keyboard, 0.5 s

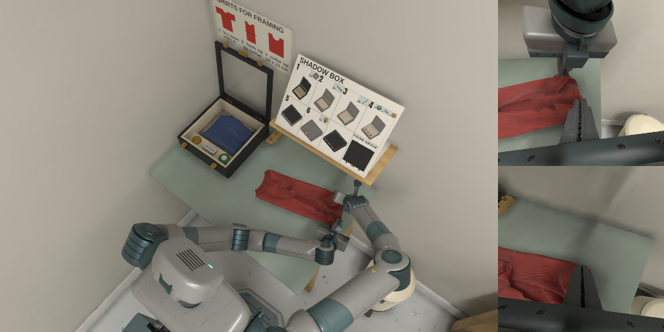R 279 1515 689, -9 83 56, 91 30 -29, 3. L 259 1508 558, 37 62 69, 88 0 -47, 3. Base. Camera 1565, -8 87 49, 100 9 0

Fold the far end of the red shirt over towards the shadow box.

R> a2 r1 x3 L> x1
